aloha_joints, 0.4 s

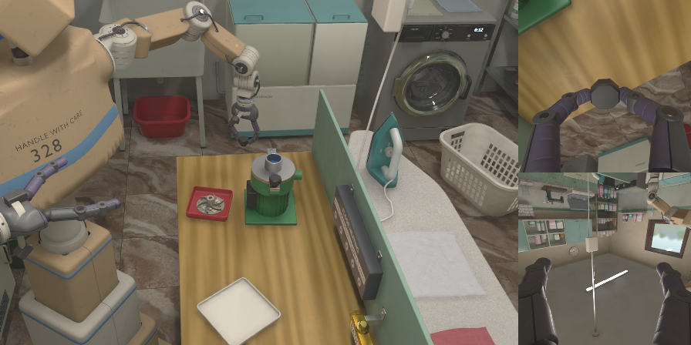R joints 40 65 -1 118 -49 39 0, 363 -210 619, 23 97 -7, -97 24 4, 126, tips 0 -74 146, 0 74 147. L joints 74 85 -115 73 -50 10 89, 210 652 127, 0 -1 -100, -99 -14 0, 29, tips 0 23 145, 0 -22 146. Torso joints 703. Base. Camera 926 -703 1226, -34 70 -63, 88 47 5
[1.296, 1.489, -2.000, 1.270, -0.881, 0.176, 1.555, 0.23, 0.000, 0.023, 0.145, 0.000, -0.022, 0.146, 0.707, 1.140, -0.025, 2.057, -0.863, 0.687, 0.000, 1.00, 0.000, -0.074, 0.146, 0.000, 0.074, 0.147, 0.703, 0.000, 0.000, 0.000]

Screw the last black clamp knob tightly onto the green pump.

[1.434, 1.383, -1.860, 1.101, -1.176, 0.169, 1.880, 0.11, 0.000, 0.005, 0.138, 0.000, 0.005, 0.135, 0.705, 1.141, -0.024, 2.058, -0.862, 0.687, 0.001, 1.00, 0.000, -0.074, 0.146, 0.000, 0.074, 0.147, 0.703, 0.000, 0.000, 0.000]
